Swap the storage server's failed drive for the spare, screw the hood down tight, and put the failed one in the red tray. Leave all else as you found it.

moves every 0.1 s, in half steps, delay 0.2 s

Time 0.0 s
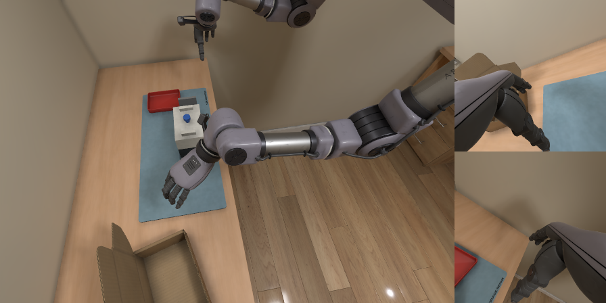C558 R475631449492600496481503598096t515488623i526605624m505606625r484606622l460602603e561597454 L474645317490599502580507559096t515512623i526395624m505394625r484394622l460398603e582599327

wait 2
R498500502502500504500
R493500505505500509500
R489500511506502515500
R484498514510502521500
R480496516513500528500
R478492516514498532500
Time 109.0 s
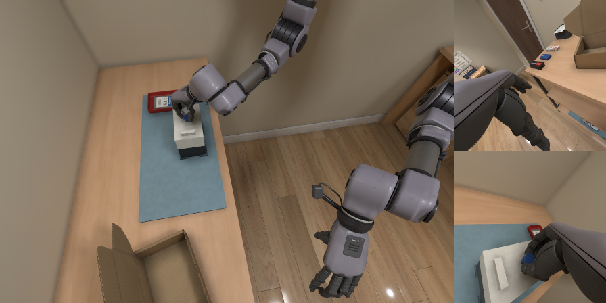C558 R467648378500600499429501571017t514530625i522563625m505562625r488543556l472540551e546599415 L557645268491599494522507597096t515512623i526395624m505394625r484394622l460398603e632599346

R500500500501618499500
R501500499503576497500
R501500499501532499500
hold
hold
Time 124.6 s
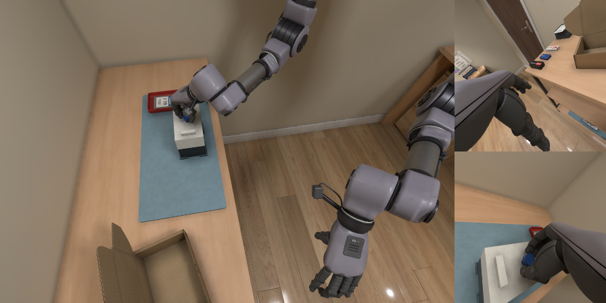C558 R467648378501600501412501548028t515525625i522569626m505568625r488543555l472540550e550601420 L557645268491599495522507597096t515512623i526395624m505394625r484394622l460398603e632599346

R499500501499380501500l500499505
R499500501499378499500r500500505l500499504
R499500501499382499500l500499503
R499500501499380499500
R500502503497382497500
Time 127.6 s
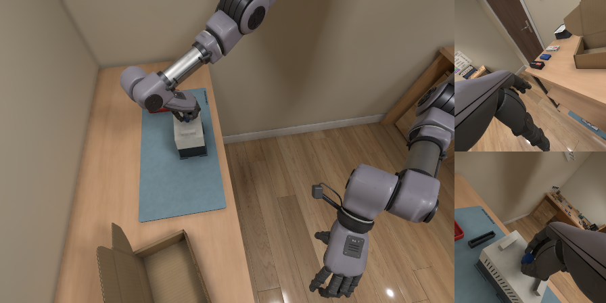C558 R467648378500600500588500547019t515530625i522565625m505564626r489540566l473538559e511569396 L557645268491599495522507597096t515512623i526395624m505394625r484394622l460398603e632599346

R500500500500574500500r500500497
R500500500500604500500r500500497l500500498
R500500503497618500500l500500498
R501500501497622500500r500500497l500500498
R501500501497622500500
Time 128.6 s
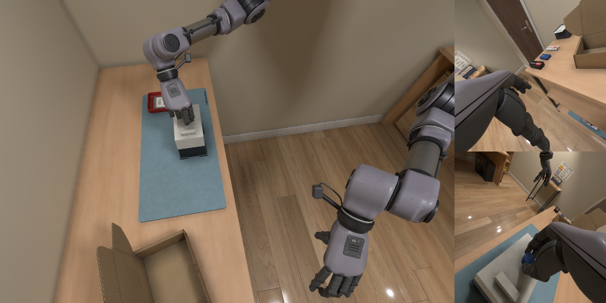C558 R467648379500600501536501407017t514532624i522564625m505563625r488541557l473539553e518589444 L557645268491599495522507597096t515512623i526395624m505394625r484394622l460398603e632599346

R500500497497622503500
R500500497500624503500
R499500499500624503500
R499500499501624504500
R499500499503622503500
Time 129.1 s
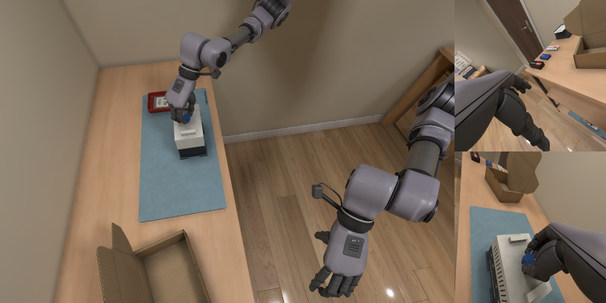C558 R467648378501600500434501425017t514531624i522564625m505563625r488542556l472539551e539598454 L557645268491599495522507597096t515512623i526395624m505394625r484394622l460398603e632599346

R499500499503624503500
R499500499501624501500
R499500499503624500500
R499500499503622500500
R499500499506626500500
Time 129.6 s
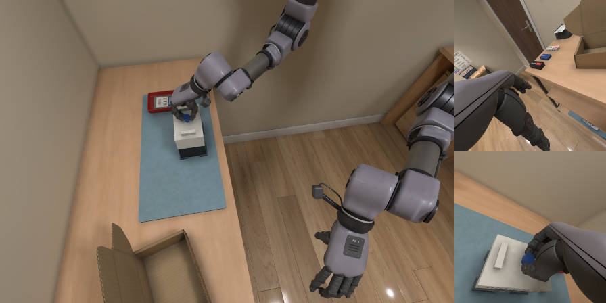C558 R467648378501600499403501524017t515531624i522564625m505563625r488542556l472539551e552603430 L557645268491599494522507597096t515512623i526395624m505394625r484394622l460398603e632599346

R497500500504624499500
R497500500503624497500
R499498501501624499500
R499498501503616500500
R500498500504574499500
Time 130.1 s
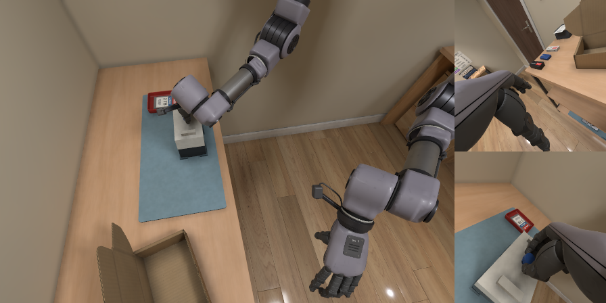C558 R467648378500600499477501597017t514531624i522564625m505563625r488542556l472539551e538593406 L557645268491599494522507597096t515512623i526395624m505394625r484394622l460398603e632599346

R500498500503530497500
Rt504519493r500501500l500501500
hold
R500498500500498500500t503515495i499493498m500493497
R500498500500494500500t501505499i500498499m500498499
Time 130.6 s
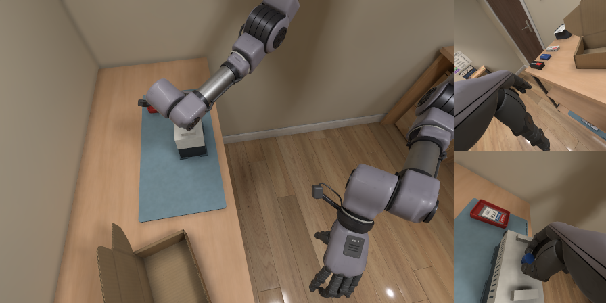C558 R467648378501600500522500598017t515531624i522564625m505563625r488542556l472540551e527583397 L557645268491599495522507597096t515512623i526395624m505394625r484394622l460398603e632599346

R500498500500484500500t499500500i500501500m500501500r500499500l500499500
R500500500500460500500t499499500
R500500500500434500500m500501500
R500502500500410500500t499499500i500501500m500501500
R501502499500392500500t500498500i500503500m500503500
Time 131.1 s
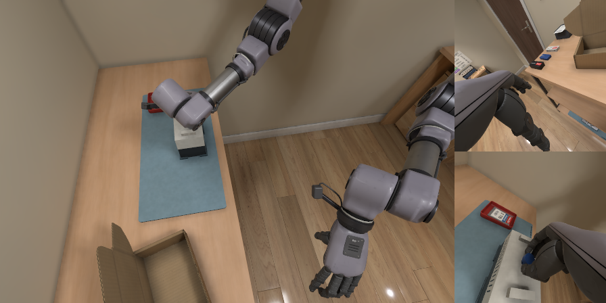C558 R467648378501600500502500600021t515529624i522565625m505565626r488542556l472539551e529586399 L557645268491599495522507597096t515512623i526395624m505394625r484394622l460398603e632599346

R503502500499382501500t500497500
R503500500499378501500i500501500
R501500501500380503500r500499504l500499503
R501500501500380503500r500498506l500499504
R501500501500382500500r500499508l500499506
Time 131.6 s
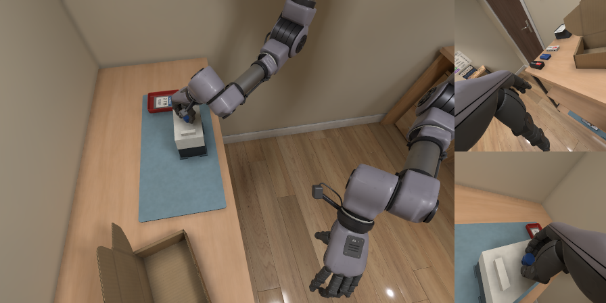C558 R467648378501600500418501557026t515526624i522568625m505568626r488542556l472539551e547599416 L557645268491599495522507597096t515512623i526395624m505394625r484394622l460398603e632599346

R501500501499380499500r500499506l500499505
R499500501497378500500r500500504l500499504
R499500501497380500500r500500502
R499500501497380500500
R499498499499378499500r500500501l500500501
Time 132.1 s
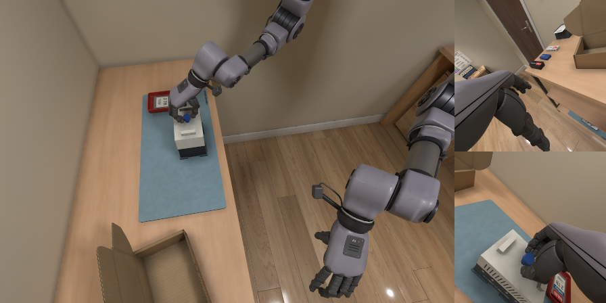C558 R467648378500600502410501456026t515526624i522567625m505568626r489540565l473537559e550603441 L557645268491599495522507597096t515512623i526395624m505394625r484394622l460398603e632599346

R499500501497380497500
R497498500497382497500
R499498501497380497500
R499496499499380496500
R497496500499380496500
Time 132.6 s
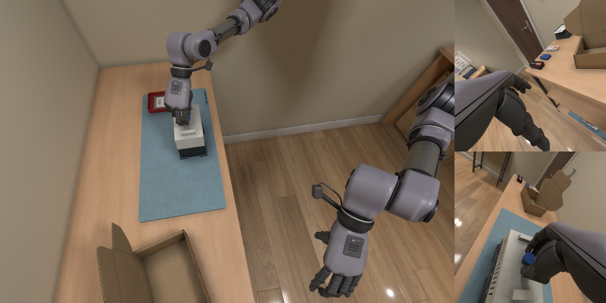C558 R467649379498600501495501400026t515526624i522567625m505568626r489540566l473537560e530594455 L557645268491599495522507597096t515512623i526395624m505394625r484394622l460398603e632599346

R499496499499378496500
R500498497500380497500
R500498497501380499500
R500498497503380497500
R502496496503378497500
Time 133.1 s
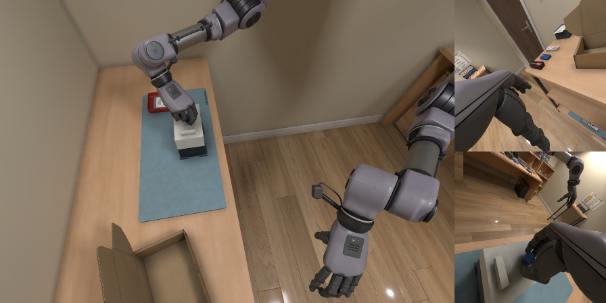C558 R467649379498600499585501447026t515526624i522567625m505568626r489540566l473537560e514586431 L557645268491599494522507597096t515512623i526395624m505394625r484394622l460398603e632599346

R502494496504378499500
R503494497504386499500
R504496499504426499500
hold
hold
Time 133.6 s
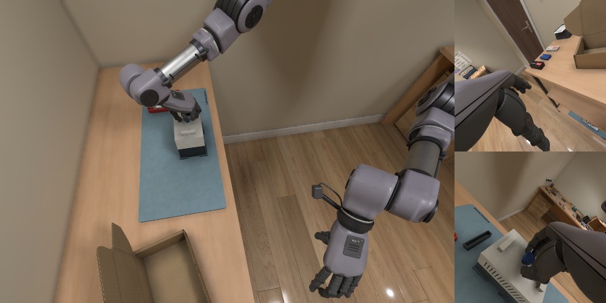C558 R467648378500600498589501545026t515526624i522568625m505568626r489540566l473537560e510569397 L557645268491599494522507597096t515512623i526395624m505394625r484394622l460398603e632599346

R500498500
hold
R500500500500500500500t500502500i500499500m500498500
Rt500505500i500496500m500494500
R500500500500502500500
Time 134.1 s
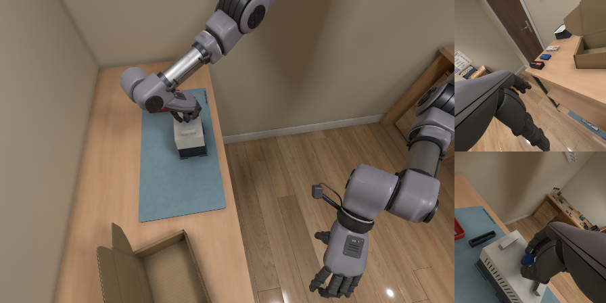C558 R467648378500600500587500550026t515526624i522567625m505568626r489540566l473537560e511568395 L557645268491599495522507597096t515512623i526395624m505394625r484394622l460398603e632599346

Rt500505500i500496500m500494499
R500500500500502500500t501505498m500496498
R500500500500504500500t502519493i499491497m500490495r500500498l500500498
R500500500500510500500t504532486i499484494m500484492r500500497
R500500500500522500500t505535483i499482493m500482491l500500497
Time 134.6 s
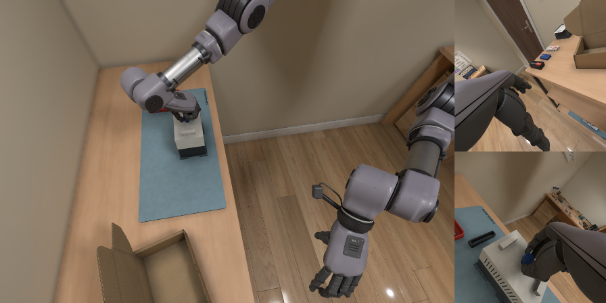C558 R467648378500600500587500548019t515530624i522565626m505563626r489540566l473537560e511568395 L557645268491599495522507597096t515512623i526395624m505394625r484394622l460398603e632599346

R500498500500540500500t505535484r500500497
R499500501500570500500m500483492r500500497l500500498
R499500501500598500500l500500498
R499500501499612501500r500500497l500500498
R500500503499614501500
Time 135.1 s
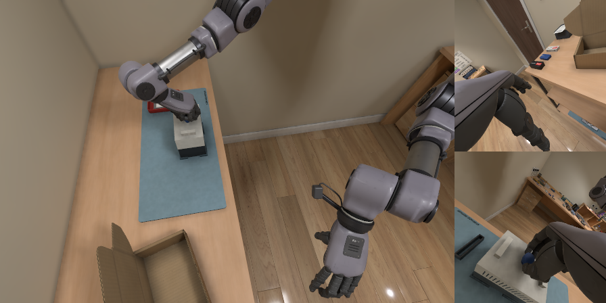C558 R467648378500600500599500511016t514532623i522563625m505562625r489540561l473537556e509570401 L557645268491599495522507597096t515512623i526395624m505394625r484394622l460398603e632599346

R501500501497616500500t506534484i499482493r500501497l500501498
R501500501497616500500
R500500500497616500500
R501500499497616500500r500501498l500501498
R501500499497618500500
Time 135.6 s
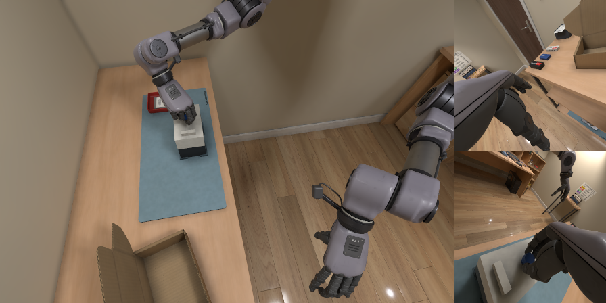C558 R467648379499600501563501423016t513532624i522563625m505562625r488541558l473538553e515586434 L557645268491599495522507597096t515512623i526395624m505394625r484394622l460398603e632599346

R501500499499616501500
R501500499497614503500
R501500499498616504500t507535484r500501500l500501499
R500500497500614503500
R500498497500616503500
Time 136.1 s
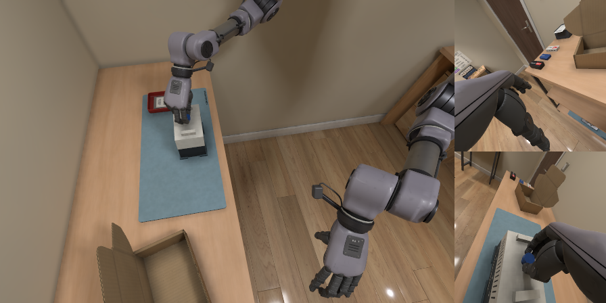C558 R467648378500600501467501406016t514532624i522563625m505562625r488542556l472539552e531594456 L557645268491599495522507597096t515512623i526395624m505394625r484394622l460398603e632599346

R500498497500616503500
R500500497501616501500
R500500497501614501500
R499498496501616501500
R497500497501614501500
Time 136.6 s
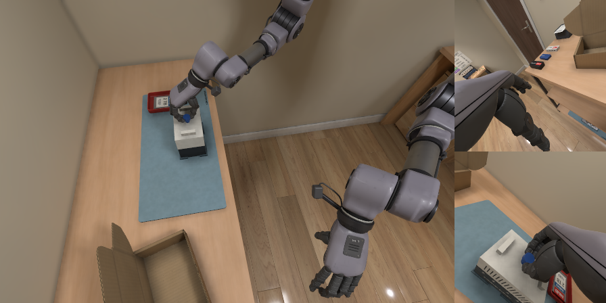C558 R467648378501600500402501479016t514532624i522563625m505562625r488543556l472540551e550603441 L557645268491599495522507597096t515512623i526395624m505394625r484394622l460398603e632599346

R497500497503616500500
R497498497503616500500
R497498497503610500500
R499498499503590500500
R499498499503570500500
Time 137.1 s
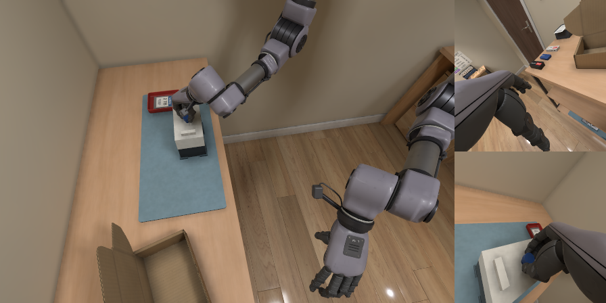C558 R467648378501600499431501572016t514532624i522563625m505562625r488543556l472540551e547600416 L557645268491599494522507597096t515512623i526395624m505394625r484394622l460398603e632599346

R497498500503558500500
R497498500500556500500
R497498500500554500500
R497498500500554500500
R499498501501554499500
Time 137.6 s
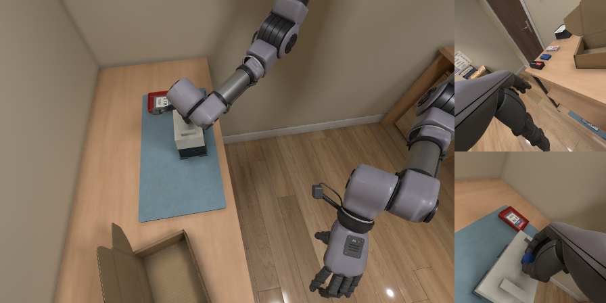C558 R467648378500600500483500599016t514532624i522563625m505562625r488543556l472540551e536591403 L557645268491599494522507597096t515512623i526395624m505394625r484394622l460398603e632599346

R499498501501550499500
R499498501500532500500
R499498501500514500500
hold
hold
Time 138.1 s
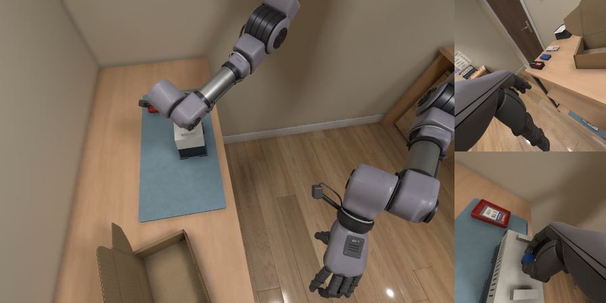C558 R467648378500600500521500598016t514532624i522563625m505562625r488543556l472540551e527583398 L557645268491599495522507597096t515512623i526395624m505394625r484394622l460398603e632599346

R500498500500496500500t505527489i499486495m500487494
R499498501500494500500t502510498i500495499m500496499
R499498501500492500500t500499500i500501500m500501500
R500498500500484500500
R499500499500460500500i500501500
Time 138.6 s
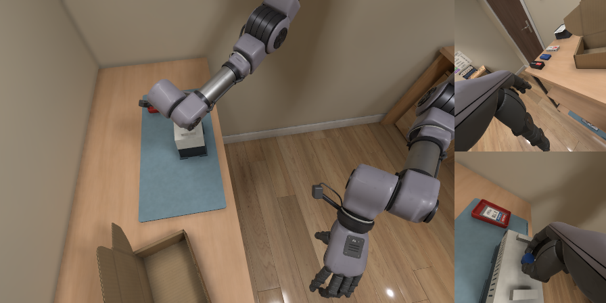C558 R467648378501600500519500598017t514531624i522564625m505562625r488543556l472540551e527583398 L557645268491599495522507597096t515512623i526395624m505394625r484394622l460398603e632599346

R499500499500434500500t500500499i500501500m500501500
R501502499500412500500t500498500i500503500m500502500
R503502500500398500500t500497500m500503500
R503502500500390500500t500497500m500503499
R503500500499388501500t500498500m500502499
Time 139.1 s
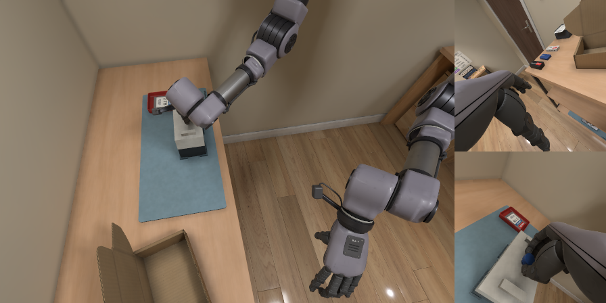C558 R467648378501600500468500595023t514528624i522567625m505566626r488543556l472540551e536591403 L557645268491599495522507597096t515512623i526395624m505394625r484394622l460398603e632599346

R503500500499388501500r500498505l500499504
R501500501499390501500i500499500r500499505
R501502501500388500500t501500500r500499505l500499505
R501500501499390501500r500499505l500499505
R500500500499388501500r500499505
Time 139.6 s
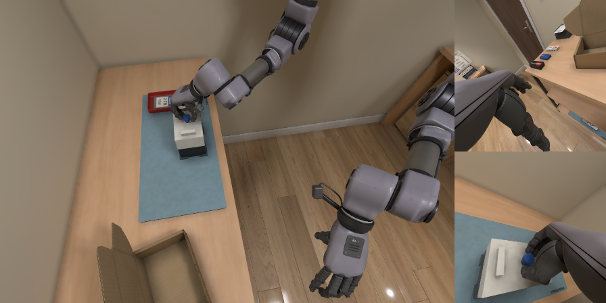C558 R467648378501600501403500525027t514526624i522568625m505568625r488541560l473539554e551602424 L557645268491599495522507597096t515512623i526395624m505394625r484394622l460398603e632599346

R499500501497396500500i500501500r500499504l500499503
R499500501497432500500
R500500500
hold
R500502500499500499500
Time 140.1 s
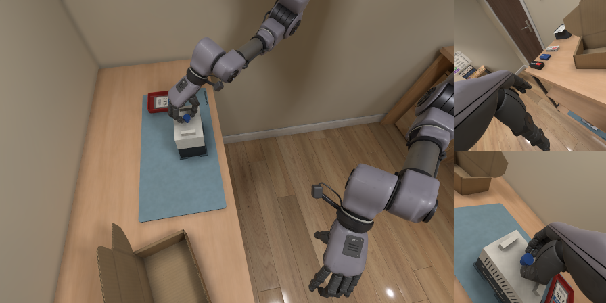C558 R467648378499600501414499449027t515526624i522568625m505568625r489540566l473538559e548602445 L557645268491599495522507597096t515512623i526395624m505394625r484394622l460398603e632599346

R500500500
hold
Ri500499500
Rt500503500i500496500m500496500
hold
R500502500500502500500i500496500
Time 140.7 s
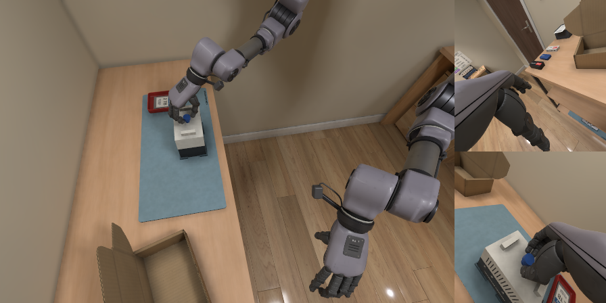C558 R468648378499600500414500449027t515526624i522568625m505568625r489540566l473538559e548602446 L557645268491599495522507597096t515512623i526395624m505394625r484394622l460398603e632599346

R500502500500504500500t500503500i500496500m500496500
R500500500500506500500t500500501i500501500m500501500
R500500500501508499500t501511497i500495498m500495498r500500499l500500499
R500500500501520499500t503525491i499488496m500489495r500500497l500500498
R500500500500536500500t504535484i499482493m500483492
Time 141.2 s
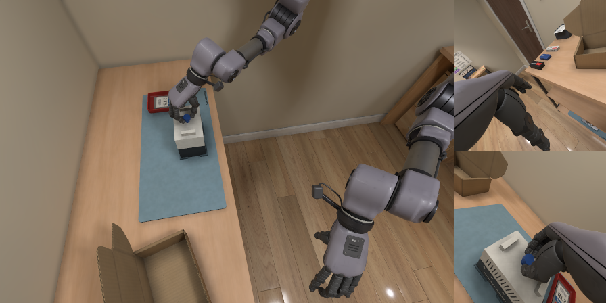C558 R467648378500600500413500452021t515528624i522564625m505565625r489540566l473538559e548602446 L557645268491599495522507597096t515512623i526395624m505394625r484394622l460398603e632599346

R500500500499550501500t504530487i499484494m500485493r500500497l500500498
R499500501500556500500t504523491i499487496m500488495r500500497l500500498
R499500501500560500500l500500498
R499500501503558500500t505524491i499486496m500487495r500500497l500500498
R499500501503544500500t506528488i499485495m500485494r500501497l500500498
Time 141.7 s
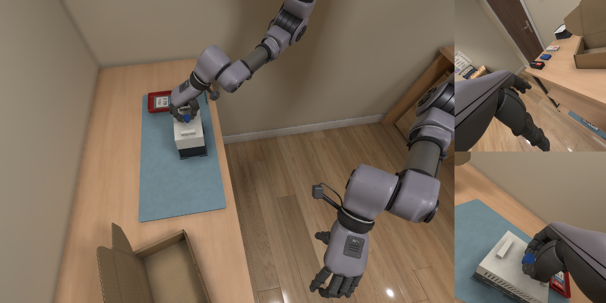C558 R468648378500600500401500487016t514532623i522563625m505564624r489540561l473538556e552603438 L557645268491599494522507597096t515512623i526395624m505394625r484394622l460398603e632599346

R499500501500528500500t506532486i499483494m500483493l500501498
R500500503500520500500t507534484i499483493m500483492r500501498l500501498
R500500503500520500500r500501498l500501498
R500500500500494500500t508533484l500501498
hold
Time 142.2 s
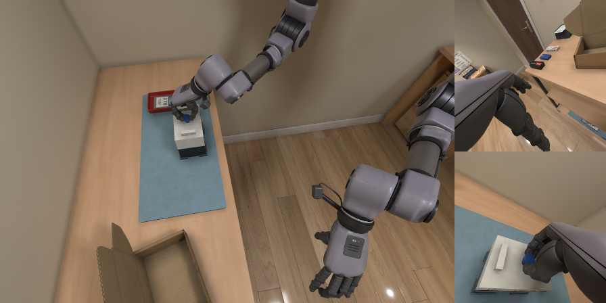C558 R467648377500600500402500519016t512532623i522562625m505563625r488541558l473539553e553603429 L557645268491599494522507597096t515512623i526395624m505394625r484394622l460398603e632599346

R500500503t509533485r500501499l500501499
hold
hold
R500500500500516500500
R500500500500534500500
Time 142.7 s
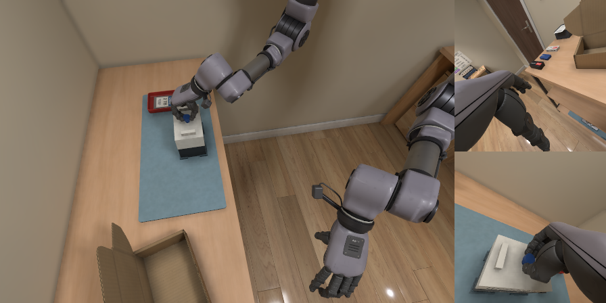C558 R467648378500600500401500514016t513532623i522562625m505563624r488543556l472540551e553603429 L557645268491599495522507597096t515512623i526395624m505394625r484394622l460398603e632599346

R500500500501542499500
R500500500501540499500t509534484
R501500501500526500500
hold
hold
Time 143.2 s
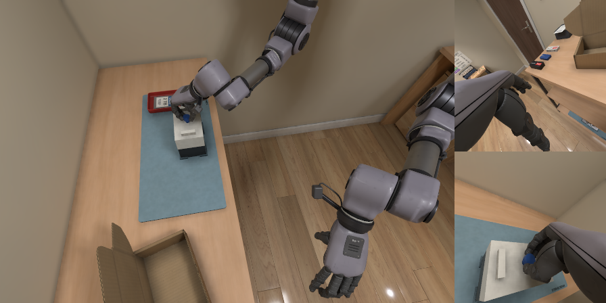C558 R467648377500600500409500541016t512532623i522562625m505563625r488543556l472540551e551602423 L557645268491599494522507597096t515512623i526395624m505394625r484394622l460398603e632599346

R501500501500500500500t511533485m500482492
hold
hold
hold
R500500500500500500500
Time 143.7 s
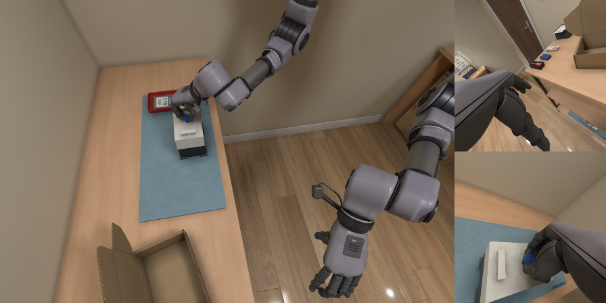C558 R467648378499600500409500541016t513532623i522562625m505563625r488543556l472540551e551602422 L557645268491599495522507597096t515512623i526395624m505394625r484394622l460398603e632599346

Rt511534484
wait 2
Rt511532485i499484494m500483492
Rt505516495i499492498m500492497
R501500501501500499500t499500500i500501500m500499500
R501500501501498499500t500499500m500501500
R501500501500494500500
R501500501500492500500t501500500i500500499m500501500
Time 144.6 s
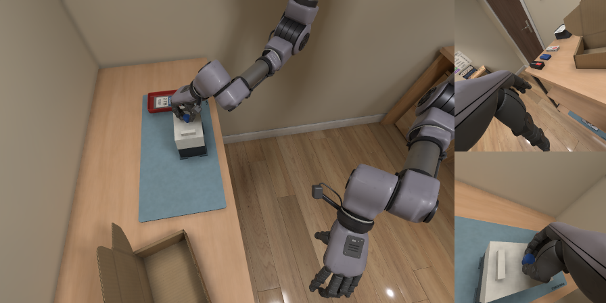C558 R467648378500600500408500540019t513530624i522563625m505564625r488543556l472540551e551602422 L557645268491599495522507597096t515512623i526395624m505394625r484394622l460398603e632599346

R500494500500488500500t500499500i500501500m500501500
R501476501500480500500t500495500i500505500m500505500r500500501l500500501
R505456506500470503500t501490500i501510501m500509500r500499505l500499504
R520436517501458510500t502488500i501512500m500511500
R537426531502450520500t502488500i501512500m500512500r500499505l500499505
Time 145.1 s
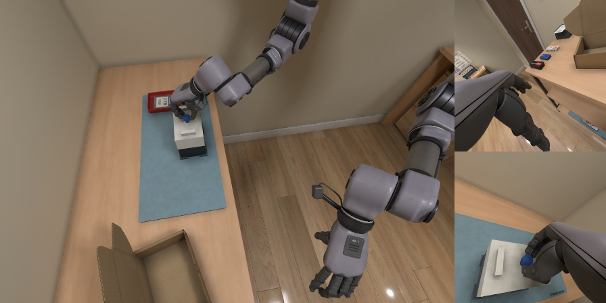C558 R467645378500600500404500529026t513527624i522567625m505568625r488543556l472540552e552602425 L557645268491599495522507597096t515512623i526395624m505394625r484394622l460398603e632599346

R546426550500450527500t501489500i501511500m500511500r500499505l500499504
R542428567499452531500t500489500i501511500m500511500r500499505l500499504
R529434576499460531500t500489500i501511500m500511500r500499504
R518442579497468527500t500489500i501511500m500512500
R508458563496478520500t500489500i501512500m500512500
